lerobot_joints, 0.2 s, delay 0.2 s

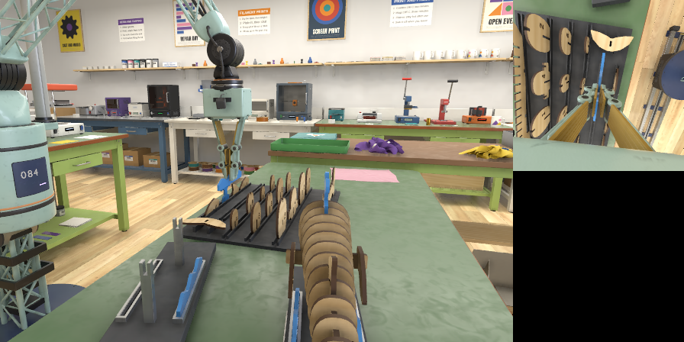R joints -4 47 100 1 32 94, 832 64 138, 1 1 -100, -100 0 -1, 5. Torso joints 150. Camera 1201 -857 363, -29 93 -22, 95 30 0
{"j1.pos": -4.4, "j2.pos": 47.2, "j3.pos": 100.0, "j4.pos": 0.7, "j5.pos": 32.0, "j6.pos": 93.8, "grip.pos": 3, "t1.pos": 150.2}

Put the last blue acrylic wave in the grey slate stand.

{"j1.pos": 4.4, "j2.pos": 46.1, "j3.pos": 98.8, "j4.pos": 0.6, "j5.pos": 35.2, "j6.pos": 81.1, "grip.pos": 0, "t1.pos": 150.0}
